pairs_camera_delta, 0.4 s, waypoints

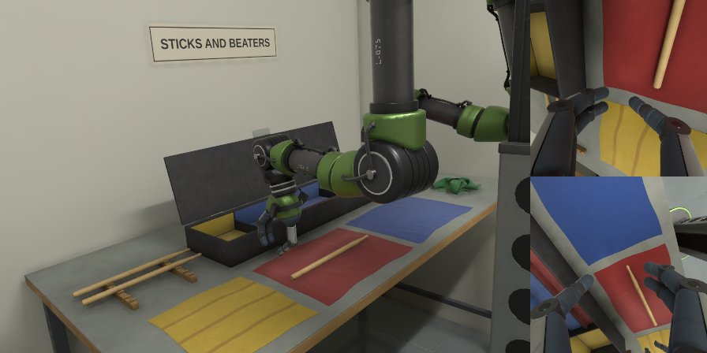R 328 -8 1243, 8 97 24, 39 18 -90, 70, tips 0 -44 145, 12 43 146, -12 43 146. L 23 167 1034, -19 84 50, 66 49 -57, 28, tips 0 23 146, 12 -22 146, -12 -21 146. Base. Camera 1295, -8 -97 -24

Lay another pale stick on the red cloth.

R: position x=+0 y=+0 z=+0 rotation rx=+0.0 ry=+0.0 rz=-0.1 grip=+1 thumb thumb_x=+0 thumb_y=+0 thumb_z=+0 index index_x=+0 index_y=+0 index_z=+0 middle middle_x=+0 middle_y=+0 middle_z=+0 | L: position x=-154 y=+16 z=-55 rotation rx=+3.5 ry=-1.7 rz=+4.2 grip=+1 thumb thumb_x=+0 thumb_y=+0 thumb_z=+0 index index_x=+0 index_y=+0 index_z=+0 middle middle_x=+0 middle_y=+0 middle_z=+0 | base forward=+0 left=+0 turn_left=+0.0
